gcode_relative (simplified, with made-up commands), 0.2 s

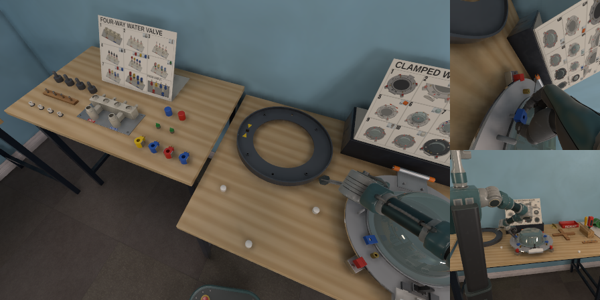R 472 -443 886, -26 -47 -85, 87 -49 0, 9, tips 16 31 124, 16 65 125, 7 45 62, -10 43 56, -22 42 51. Base. Camera 124 4 1604, 56 8 -82, 13 -99 0

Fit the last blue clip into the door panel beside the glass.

G91 G1 X-0.1 Y-0.2 Z-3.2 A0.0 B0.0 C0.0 S0.0
